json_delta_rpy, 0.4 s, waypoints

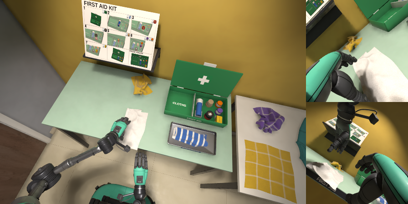R 399 -79 62, 82 20 -53, 52 12 85, 68, tips 15 5 124, 21 88 125, 4 89 125, -13 89 122, -27 89 109. L 539 44 106, 23 -3 -97, -97 10 -24, 96, tips 15 12 123, 21 -104 125, 4 -106 125, -13 -106 121, -27 -101 104. Base. Camera 271 -148 1019, 48 7 -87, 23 -97 5

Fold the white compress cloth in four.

{"right": {"position": {"x": -8.3, "y": -18.4, "z": -22.4}, "rotation": {"roll": 2.8, "pitch": -12.1, "yaw": -2.6}, "grip": 0.72, "thumb": {"thumb_x": 0.1, "thumb_y": -0.4, "thumb_z": -0.1}, "index": {"index_x": 0.0, "index_y": 0.2, "index_z": 0.0}, "middle": {"middle_x": 0.0, "middle_y": 0.2, "middle_z": 0.0}, "ring": {"ring_x": 0.0, "ring_y": 0.2, "ring_z": 0.0}, "little": {"little_x": -0.3, "little_y": 2.2, "little_z": -0.1}}, "left": {"position": {"x": 57.8, "y": -29.4, "z": -32.2}, "rotation": {"roll": 1.5, "pitch": 10.7, "yaw": 5.0}, "thumb": {"thumb_x": 0.0, "thumb_y": -0.6, "thumb_z": 0.7}, "index": {"index_x": 0.0, "index_y": -2.0, "index_z": -0.2}, "middle": {"middle_x": 0.0, "middle_y": -0.2, "middle_z": 0.0}, "ring": {"ring_x": 0.0, "ring_y": -0.2, "ring_z": -0.1}, "little": {"little_x": -0.9, "little_y": -3.3, "little_z": -2.1}}}
